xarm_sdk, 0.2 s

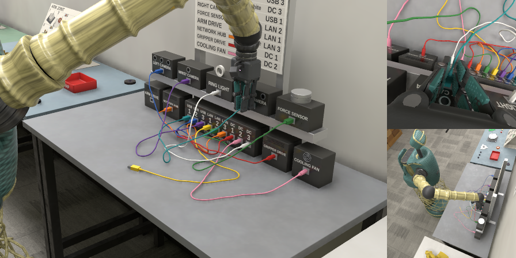R 810 -334 192, 2 0 -100, 11 99 0, 15. Camera -379 -1265 751, 66 64 -39, 70 -71 1
arm.set_servo_cartesian([810.0, -333.7, 192.2, -180.0, 0.9, 174.0])
arm.set_gripper_position(114)

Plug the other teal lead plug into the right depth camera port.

arm.set_servo_cartesian([814.7, -334.0, 192.0, -180.0, 1.4, 174.0])
arm.set_gripper_position(1)
